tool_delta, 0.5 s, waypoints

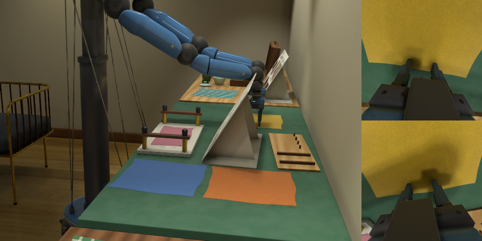R 338 524 1942, 0 100 0, 98 0 -21, 50. L 385 523 2162, 0 100 0, -98 0 21, 50. Base. Camera 1338, 0 26 97, 100 -2 0

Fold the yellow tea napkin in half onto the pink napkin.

R500501506 L500499505 B500500500
